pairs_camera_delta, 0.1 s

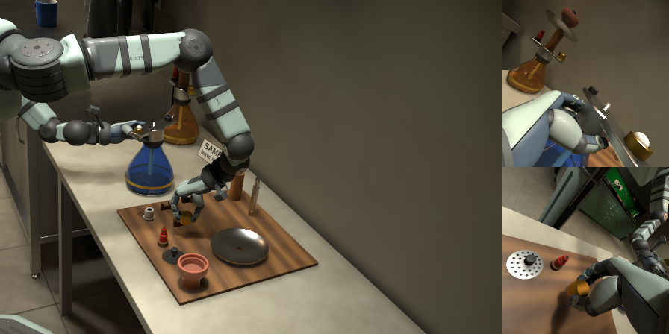R -158 120 1366, -14 87 46, -96 -23 15, 23, tips 13 21 104, 20 57 106, 5 56 105, -8 35 48. L -271 -86 1534, 91 31 -29, -40 39 -83, 50, tips 14 -6 105, 18 -69 105, 4 -69 105, -10 -67 102. Base. Camera 834, 15 -87 -46

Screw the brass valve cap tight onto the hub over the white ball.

R: position x=-19 y=-55 z=+8 rotation rx=+2.4 ry=-14.0 rz=-7.4 grip=-15 thumb thumb_x=+2 thumb_y=+22 thumb_z=-8 index index_x=-1 index_y=-13 index_z=-4 middle middle_x=+0 middle_y=-11 middle_z=-4 ring ring_x=+0 ring_y=+0 ring_z=+0 | L: position x=-1 y=+4 z=+4 rotation rx=-0.1 ry=-0.4 rz=+0.6 grip=-14 thumb thumb_x=-2 thumb_y=-37 thumb_z=-9 index index_x=-1 index_y=+20 index_z=-4 middle middle_x=+0 middle_y=+11 middle_z=-2 ring ring_x=+0 ring_y=+4 ring_z=-1 | base forward=+0 left=+0 turn_left=+0.0
